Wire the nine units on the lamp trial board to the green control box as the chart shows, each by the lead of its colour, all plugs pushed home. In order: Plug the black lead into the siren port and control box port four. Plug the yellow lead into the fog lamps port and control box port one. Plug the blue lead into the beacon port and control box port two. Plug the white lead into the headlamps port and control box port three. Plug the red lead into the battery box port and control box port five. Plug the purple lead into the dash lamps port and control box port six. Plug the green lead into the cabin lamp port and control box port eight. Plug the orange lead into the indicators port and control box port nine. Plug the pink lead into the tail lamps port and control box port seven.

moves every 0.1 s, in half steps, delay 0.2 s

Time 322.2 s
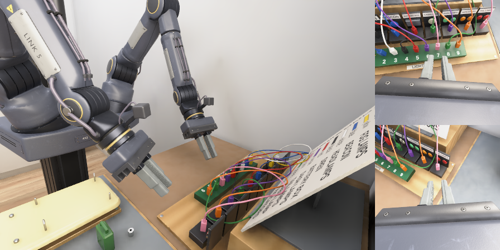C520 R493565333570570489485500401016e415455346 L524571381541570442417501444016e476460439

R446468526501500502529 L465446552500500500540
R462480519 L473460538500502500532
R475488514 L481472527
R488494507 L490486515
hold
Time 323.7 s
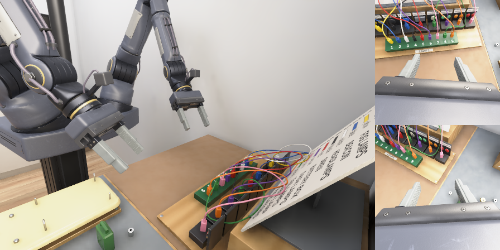C520 R476555340570571489485500401070e397445352 L514555396540571442417500444070e465445460

hold
hold
hold
hold
hold
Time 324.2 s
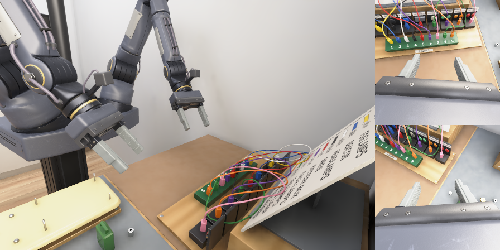C520 R476555340570571489485500401070e397445352 L514555396540571442417500444070e465445460

done
